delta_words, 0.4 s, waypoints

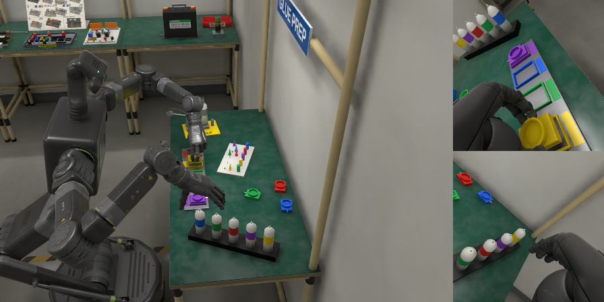R -78 875 912, 0 100 0, 98 0 21, 96, tips 15 -12 123, 21 106 124, 4 106 125, -13 107 122, -28 104 102. L -138 1090 1434, 0 100 0, -19 0 98, 34, tips 16 -21 124, 24 -70 125, 6 -70 125, -10 -43 56, -22 -42 51. Base. Camera 1898, 0 60 80, 100 0 0

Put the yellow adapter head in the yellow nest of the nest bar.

R right 0 L down 14 away 1 tipnear 1 tipright 2 close 15t501483496i499509498m500508497r500501500l501500500 B500500500
